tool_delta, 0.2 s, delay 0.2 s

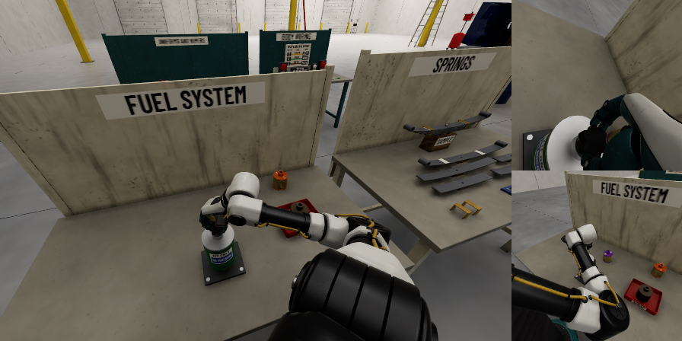R -133 555 424, 0 100 0, -93 0 37, 37, tips 15 22 124, 23 74 125, 6 74 125, -10 40 61, -21 40 56. Base. Camera 806, 0 60 80, 100 0 0

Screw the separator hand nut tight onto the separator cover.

R497500500500499570485t502528492i498483496m499483495r500500497l500500497 B500500500
